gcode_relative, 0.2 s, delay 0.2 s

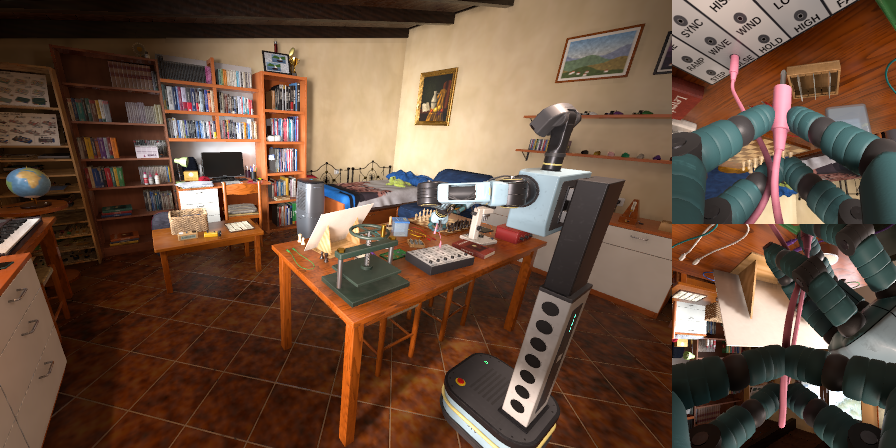R 469 -6 1069, 62 61 -50, -70 71 0, 0, tips 19 -4 110, 19 6 109, -19 7 129, -19 -6 129. L 496 35 965, 47 -44 -76, 71 70 3, 4, tips 18 8 130, 19 -12 131, -19 -5 132, -19 5 132. Base. Camera -393 1306 1457, 78 -54 -33, -55 -83 4

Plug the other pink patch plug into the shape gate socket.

T1 G91 G1 X-15.7 Y13.6 Z-13.1
T2 G91 G1 X-8.9 Y7.9 Z-23.9 A0.0 B0.2 C-0.1 S0.0
M100 (base) 0.1 -0.1 -0.1
